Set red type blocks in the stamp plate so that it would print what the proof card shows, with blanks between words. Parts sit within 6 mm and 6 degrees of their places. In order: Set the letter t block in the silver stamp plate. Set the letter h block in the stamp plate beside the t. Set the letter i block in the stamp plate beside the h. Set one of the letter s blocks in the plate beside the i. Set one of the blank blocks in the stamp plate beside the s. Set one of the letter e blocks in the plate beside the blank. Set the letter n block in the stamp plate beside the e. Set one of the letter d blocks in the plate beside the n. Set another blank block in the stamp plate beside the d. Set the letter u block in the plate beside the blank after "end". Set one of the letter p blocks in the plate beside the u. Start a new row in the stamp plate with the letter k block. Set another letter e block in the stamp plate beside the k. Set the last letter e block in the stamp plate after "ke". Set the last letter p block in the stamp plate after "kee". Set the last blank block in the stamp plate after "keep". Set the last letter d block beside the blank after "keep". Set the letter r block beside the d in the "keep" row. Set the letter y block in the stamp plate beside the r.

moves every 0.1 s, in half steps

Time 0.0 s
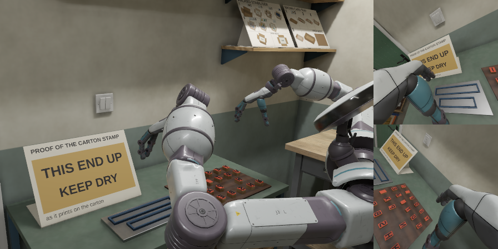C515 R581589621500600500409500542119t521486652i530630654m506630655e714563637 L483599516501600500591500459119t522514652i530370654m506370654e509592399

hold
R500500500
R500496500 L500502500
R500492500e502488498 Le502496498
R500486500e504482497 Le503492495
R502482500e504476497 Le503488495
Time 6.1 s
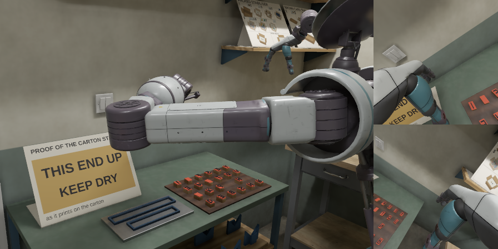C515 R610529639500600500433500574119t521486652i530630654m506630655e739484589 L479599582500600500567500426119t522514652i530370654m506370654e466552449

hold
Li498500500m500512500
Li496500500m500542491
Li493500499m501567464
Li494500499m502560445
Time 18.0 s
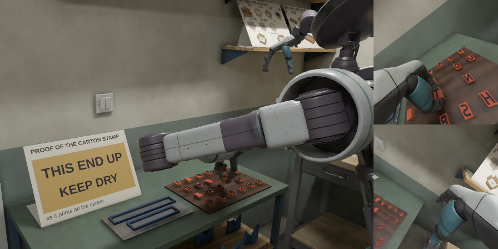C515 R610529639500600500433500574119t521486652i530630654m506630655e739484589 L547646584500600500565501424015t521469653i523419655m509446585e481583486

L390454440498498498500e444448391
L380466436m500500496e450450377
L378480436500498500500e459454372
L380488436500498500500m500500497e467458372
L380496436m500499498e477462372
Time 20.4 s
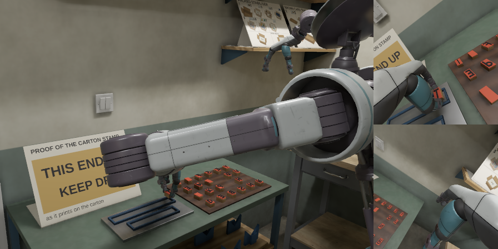C515 R610529639500600500433500574119t521486652i530630654m506630655e739484589 L487651552500600500569500427016t521469653i523419655m509444579e469567426

L498530500
L498524500
L500516500
L500508502
L504508501
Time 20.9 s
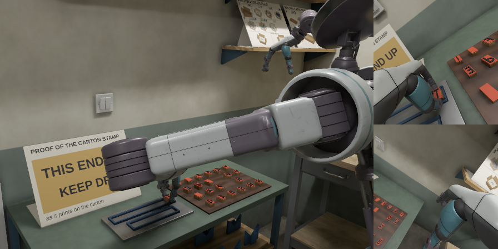C515 R610529639500600500433500574119t521486652i530630654m506630655e739484589 L487656553500600500569500428016t521468653i523419655m509444579e470569427

L502504502
hold
hold
Lt501494499i501506499
L502504500t501500500i500501500
Lt500501500i500499500
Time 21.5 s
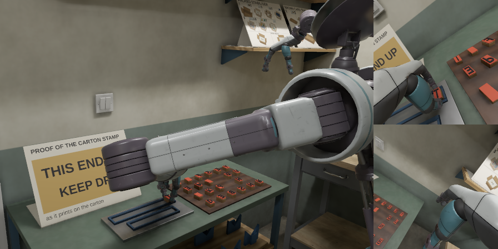C515 R610529639500600500433500574119t521486652i530630654m506630655e739484589 L487656553500600500569500428017t521469653i523418655m509444579e470570427

Lt500501500
L500500500t500501500i500499500
L500498500t500501500
L502486502t500505500i499495500m500500501e496488503
L509470504t501507500i499490499m500501506
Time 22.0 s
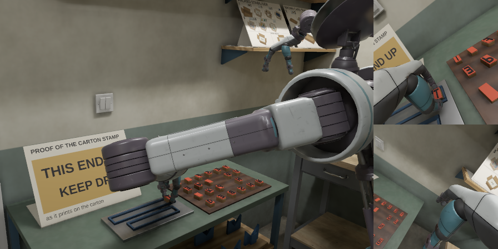C515 R610529639500600500433500574119t521486652i530630654m506630655e739484589 L487656553500600500569500428021t521471654i523416655m509444579e470569427

L527452513500502500500t500507500i499490499m500500507
L551446523t500503500i499495500m500500507
L581448537500504500500i500499500m500500507e493498556
L603456547500504500500t500499500m500501506e495506580
L616468553498506500500m500501505e501516598
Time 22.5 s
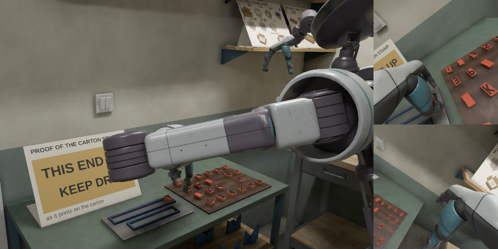C515 R610529639500600500433500574119t521486652i530630654m506630655e739484589 L502644559500600500567500426030t521477654i522408655m509445590e468568437

L619476554m500500502e507524609
L619488554498504500500m500500502e512530616
L620496552500504500500e519534619
L621500554500504500500e528534621
L621502554500504500500e536534621
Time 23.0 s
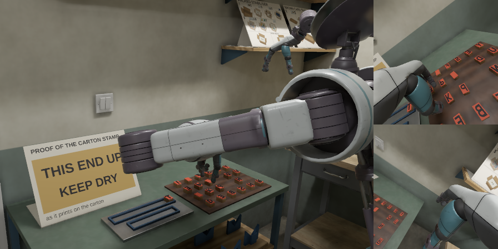C515 R610529639500600500433500574119t521486652i530630654m506630655e739484589 L532640572500600500565500424029t521476654i522408655m509446593e472575465

L621508554500504500500e546536621
L621514554500506500500e554538618
L621518554e561540614
L618520552500504500500e566538609
L614528549500504500500e571538600
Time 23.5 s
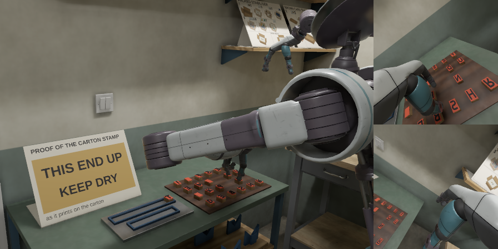C515 R610529639501600500433500574119t521486652i530630654m506630655e739484589 L562644586500600500562500422029t521476654i522408655m509446593e486585494

L603532545500506500500e570536586
L580536535e557532562
L556536524502504500500
L527528513502504500500
L511516504502504500500
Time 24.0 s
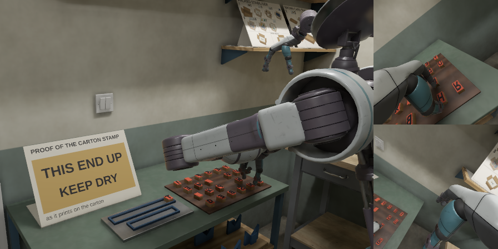C515 R610529639500600500433500574119t521486652i530630654m506630655e739484589 L580652594500600500559500419029t521476654i522408655m509446593e499592509

hold
L500502498500502498500
L498500500
hold
hold
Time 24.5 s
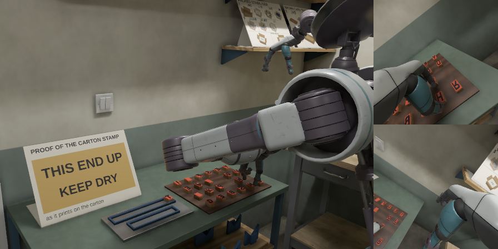C515 R610529639500600500433500574119t521486652i530630654m506630655e739484589 L580653594500600500558500418029t521476654i522408655m509446593e499592508

L504512497500498500500t500496500i500503500
L505524495500496500500t500494500i500505500
L505528495
L502520498t500495500i501505500
Lt500495500i501505500
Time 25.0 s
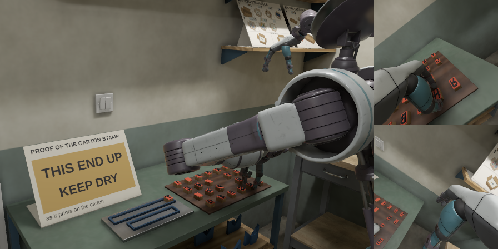C515 R610529639500600500433500574119t521486652i530630654m506630655e739484589 L581657593500600500559499420021t521471654i522413655m509446593e500595508

L500504500t500495500i501505500
Lt500495500i500505500
Lt500499500i500501500
Lt500495499i500505499m500500498
L500494498t501491498i501509498m500501496
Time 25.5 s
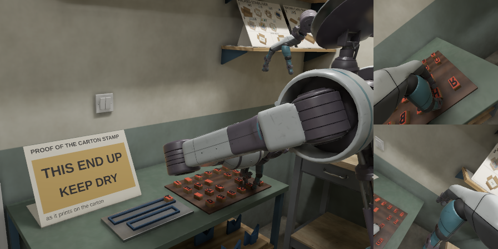C515 R610529639500600500433500574119t521486652i530630654m506630655e739484589 L581657593500600500559499419016t521467654i523416655m509446592e500595507

L496480499t501489497i501510497e493484503
L482462491t501488497i502512497m500500496e481474496
L460446483500498500500m500500496e466466480
L433444468500496500500m500500496e446462453
L402446456500496500500m500500496e430454424
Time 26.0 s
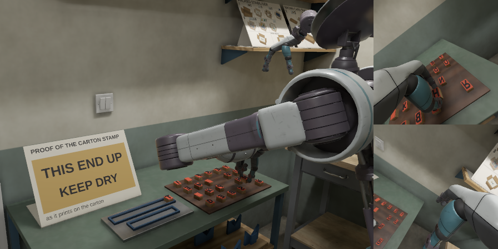C515 R610529639500600500433500574119t521486652i530630654m506630655e739484589 L571646589500600500561500420014t522466653i523417654m509446586e493589503

L381458446e421454399
L372466441500496500500i501511498m500500496e424454384
L372478441e431458377
L372484441498496500500m500500496e441456373
L372494441498496500500e450460369
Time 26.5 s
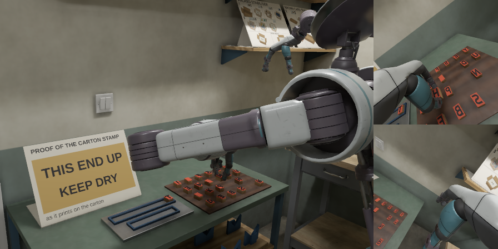C515 R610529639500600500433500574119t521486652i530630654m506630655e739485589 L540640574500600500563500422014t521466653i523417655m509446580e475578475

L370496442m500499498e460460367
L370500442500496500500e470460367
L370504440m500498499e479462370
L370508442500496500500e488464374
L372516441500496500500e495470381
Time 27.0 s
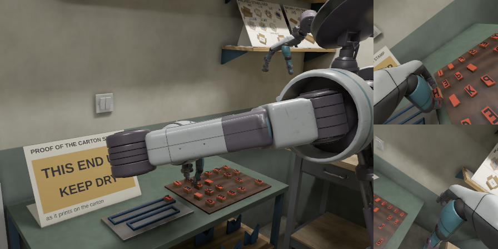C515 R610529639500600500433500574119t521486652i530630654m506630655e739484589 L507641560500600500565500424015t521466653i523417655m509444578e468568442

L375518445500496500500e502472394
L384526447500496500500e504476407
L404532456500496500500e507486429
L431534469500496500500e505496454
L458528482500496500500e503500475
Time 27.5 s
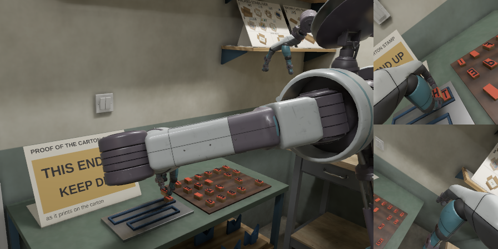C515 R610529639500600500433500574119t521486652i530630654m506630655e739484589 L483648549501600499567499426015t521466653i523417655m509444578e469564422

L480522492
hold
L502506500500498502500
hold
hold
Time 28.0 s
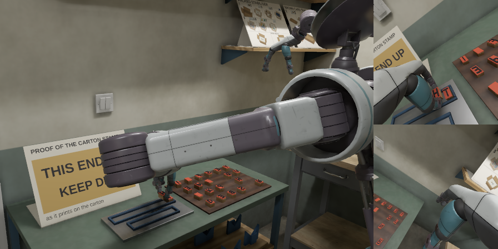C515 R610529639500600500433500574119t521486652i530630654m506630655e739484589 L482650548500600500568500427015t521466653i523417655m509444578e469564421

hold
L502504502500502500500
L506508501500504500500
L506518499
L502526500
L500524500
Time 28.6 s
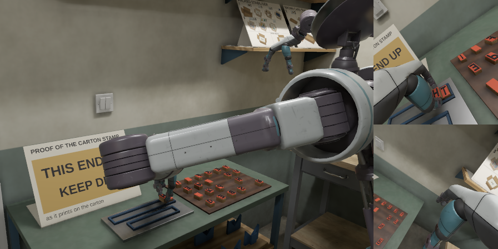C515 R610529639500600500433500574119t521486652i530630654m506630655e739484589 L483654548500600500567500426015t521466653i523417655m509444578e470566421

L500516500
L502510502
L505508503
hold
hold
hold
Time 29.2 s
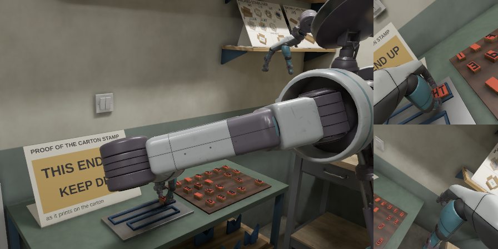C515 R610529639500600500433500574119t521486652i530630654m506630655e739484589 L483656549500600500567500426015t521466653i523417655m509444578e470567422

L500502500t501495499i501506499
Lt500501500i500501500
Li500499500
hold
Lt500501500i500499500
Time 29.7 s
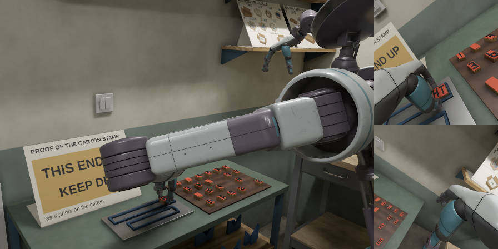C515 R610529639500600500433500574119t521486652i530630654m506630655e739484589 L483656549500600500567500426018t521468653i523415655m509444578e470567422

L500498500i500499500
L500486502t500505500i499495500m500500501
L501468506t501508500i499491499m500501506
L507448523500504500500i499494500m500500507
L512438542500506500500i500497500m500500507e490476533
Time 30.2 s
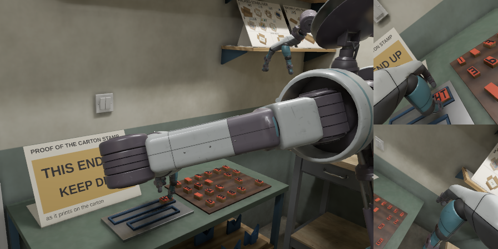C515 R610529639500600500433500574119t521486652i530630654m506630655e739484589 L484649552500600500566500425029t521475653i522407655m509445584e469566423

L520442571500506500500m500500507e486480564
L524456593500506500500m500501506
L529482604498508498500m500501505
L529498608500508500500
L529520606500506500500m499500502e507524607
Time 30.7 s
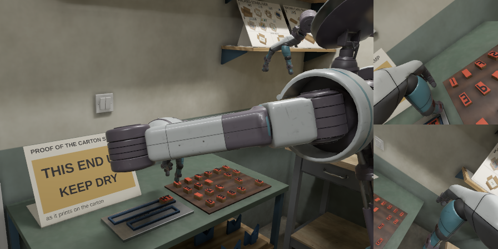C515 R610529639500600500433500574119t521486652i530630654m506630655e739484589 L491643575500600500561499421029t521476653i522407655m509446592e468565444

L529538596500506500500e511528600
L520546573500506500500m500500501e513526575
L513548546502508502500e513526544
L506534521502508502500
L501518506502506502500
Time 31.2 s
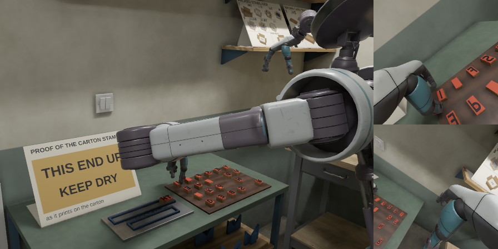C515 R610529639500600500433500574119t521486652i530630654m506630655e739484589 L495652589500600499557499418029t522476653i522407655m509446593e470571461

hold
L499504496
hold
L500502500
hold
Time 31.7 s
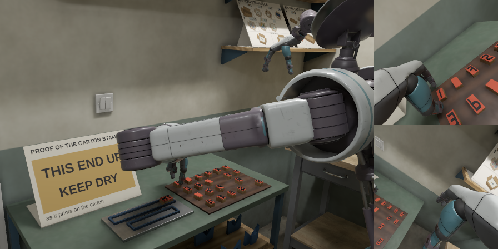C515 R610529639500600500433500574119t521486652i530630654m506630655e739484589 L495653589500600500556500417029t522476653i522407655m509446593e470572460

L503506504t500496500i500505500
L508518509t500495500i500506500
L510526510t500495500i501506500
L505524507t500496500i501506500
L501514504t500496500i501506500
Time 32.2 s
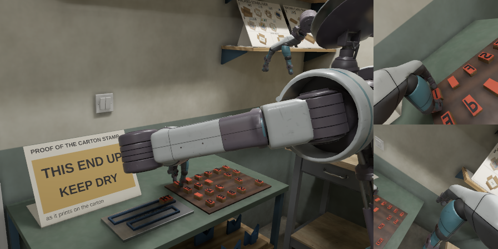C515 R610529639500600500433500574119t521486652i530630654m506630655e739484589 L496657591500600500556500417020t522471653i523415655m509446593e472574462

Lt499496500i500506500
Lt499496500i500506500
Lt500498499i500503499
Lt501494499i501507498m500500497
L500500500t502490498i502510497m500501496
